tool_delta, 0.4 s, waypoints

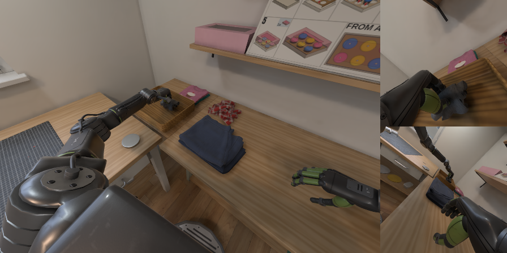R 371 439 134, -21 95 22, -67 -31 68, 52, tips 15 13 124, 21 80 125, 4 81 126, -12 81 122, -28 82 109. L -141 489 715, 14 91 38, -30 41 -86, 9, tips 15 -32 125, 21 -57 127, 2 -54 126, -13 -49 122, -28 -49 109. Base. Head 29 46. Camera 1432, 0 72 70, 100 0 0

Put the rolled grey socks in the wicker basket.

R500500500500500500499t501500500i500500500m500500500r500500500l500499501 L500519501500500500491t504462482i499524490m502512494r501503499l500500500 B500500500
